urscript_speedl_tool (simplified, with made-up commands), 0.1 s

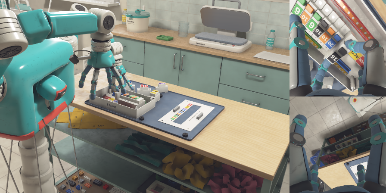R -125 389 938, 0 100 0, 25 0 97, 126, tips 0 -73 123, 72 0 123, 0 72 123, -72 0 123. L -108 652 1576, 17 98 -12, -56 -1 -83, 38, tips 0 26 121, 80 0 120, 0 -25 121, -76 0 121. Base. Camera 756, 1 40 91, 100 -4 0

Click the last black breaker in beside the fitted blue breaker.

right: speedl(in_tool([0.000, 0.000, 0.000, 0.00, 0.00, 0.00]), a=5)
right: rq_move(0)
right: set_thumb([0.000, 0.000, 0.000])
right: set_index([0.000, 0.000, 0.000])
right: set_middle([0.000, 0.000, 0.000])
right: set_ring([0.000, 0.000, 0.000])
left: speedl(in_tool([-0.015, -0.002, 0.080, 0.00, 0.00, 0.00]), a=5)
left: rq_move(208)
left: set_thumb([0.000, 0.000, 0.000])
left: set_index([0.000, 0.000, 0.000])
left: set_middle([0.000, 0.000, 0.000])
left: set_ring([0.000, 0.000, 0.000])
set_base([0.000, 0.000, 0.00])
